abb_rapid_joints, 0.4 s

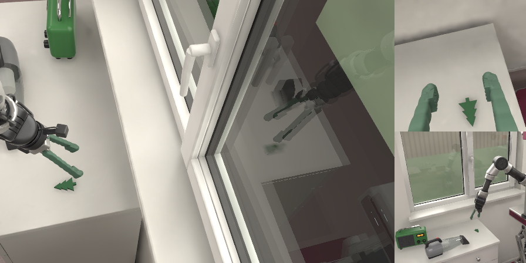R joints -69 45 6 112 -71 36 -42, 305 460 140, 50 0 -87, -1 -100 0, 62. Torso joints 371. Camera 297 -119 1174, 29 49 -83, 95 -28 16
MoveAbsJ [-69.5,45.2,5.6,112.0,-71.4,35.5,-41.9], vmax, fine, tool0;
g_MoveTo 62.0;
Set_torso [371.0];

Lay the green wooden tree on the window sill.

MoveAbsJ [-69.4,44.8,5.6,112.0,-70.9,35.6,-42.5], vmax, fine, tool0;
Set_torso [324.6];
